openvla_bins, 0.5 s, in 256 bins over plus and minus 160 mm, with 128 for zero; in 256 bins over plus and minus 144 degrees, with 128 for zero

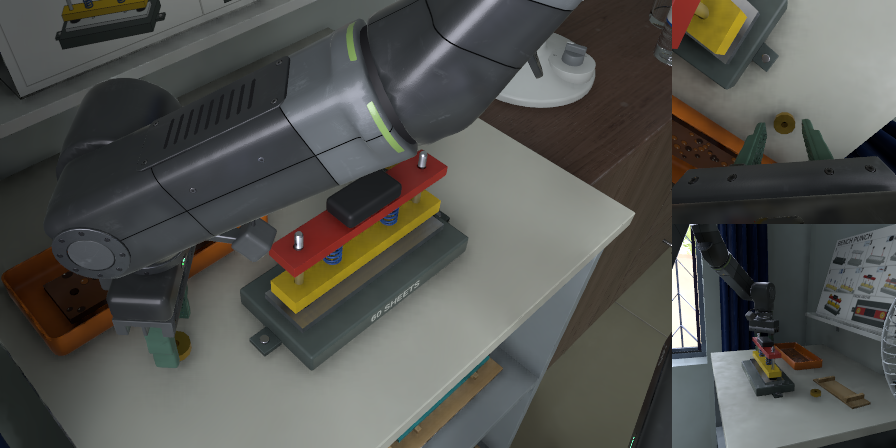R -152 99 644, -3 68 73, -4 73 -68, 44. Camera 576, 3 -69 -73

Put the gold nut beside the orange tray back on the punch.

127 137 137 128 128 128 9
